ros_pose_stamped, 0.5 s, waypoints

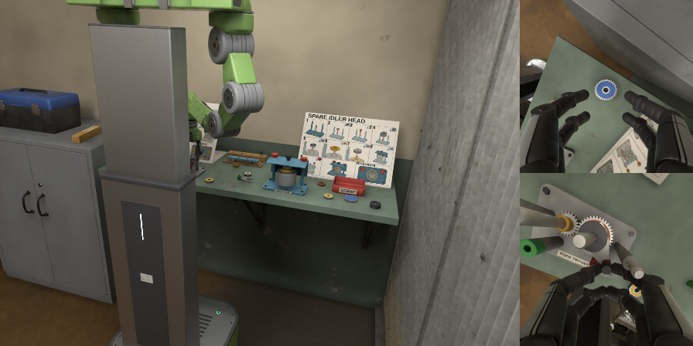R 314 68 77, 0 -1 -100, 44 -90 0, 9, tips 18 -12 147, 18 13 146, -18 6 144, -18 -6 144. L 378 452 90, 0 0 -100, 87 50 0, 50, tips 18 33 146, 18 -33 146, -18 -32 146, -18 33 146. Base. Camera -1030 -613 626, 89 25 -37, 28 -96 4
right_pose: {position: {x: 0.3140, y: 0.0680, z: 0.0770}, orientation: {x: 0.974, y: 0.228, z: -0.003, w: 0.003}}
right_gripper: {position: 0.0095}
right_thumb: {thumb_x: 0.0184, thumb_y: -0.0120, thumb_z: 0.1468}
right_index: {index_x: 0.0184, index_y: 0.0134, index_z: 0.1464}
right_middle: {middle_x: -0.0184, middle_y: 0.0058, middle_z: 0.1439}
right_ring: {ring_x: -0.0184, ring_y: -0.0061, ring_z: 0.1438}
left_pose: {position: {x: 0.3775, y: 0.4523, z: 0.0903}, orientation: {x: -0.500, y: -0.866, z: -0.001, w: 0.000}}
left_gripper: {position: 0.0498}
left_thumb: {thumb_x: 0.0182, thumb_y: 0.0329, thumb_z: 0.1463}
left_index: {index_x: 0.0184, index_y: -0.0328, index_z: 0.1463}
left_middle: {middle_x: -0.0184, middle_y: -0.0325, middle_z: 0.1463}
left_ring: {ring_x: -0.0184, ring_y: 0.0331, ring_z: 0.1464}
base: {forward: 0.0000, left: 0.0000, turn_left: 0.000}

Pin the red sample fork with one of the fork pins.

right_pose: {position: {x: 0.3143, y: 0.0679, z: 0.0895}, orientation: {x: 0.974, y: 0.228, z: -0.003, w: 0.003}}
right_gripper: {position: 0.0000}
right_thumb: {thumb_x: 0.0184, thumb_y: -0.0021, thumb_z: 0.1428}
right_index: {index_x: 0.0184, index_y: -0.0016, index_z: 0.1405}
right_middle: {middle_x: -0.0184, middle_y: -0.0010, middle_z: 0.1408}
right_ring: {ring_x: -0.0184, ring_y: 0.0008, ring_z: 0.1408}
left_pose: {position: {x: 0.3776, y: 0.4525, z: 0.0901}, orientation: {x: -0.500, y: -0.866, z: 0.000, w: 0.000}}
left_gripper: {position: 0.0499}
left_thumb: {thumb_x: 0.0182, thumb_y: 0.0331, thumb_z: 0.1463}
left_index: {index_x: 0.0184, index_y: -0.0328, index_z: 0.1461}
left_middle: {middle_x: -0.0184, middle_y: -0.0327, middle_z: 0.1463}
left_ring: {ring_x: -0.0184, ring_y: 0.0331, ring_z: 0.1462}
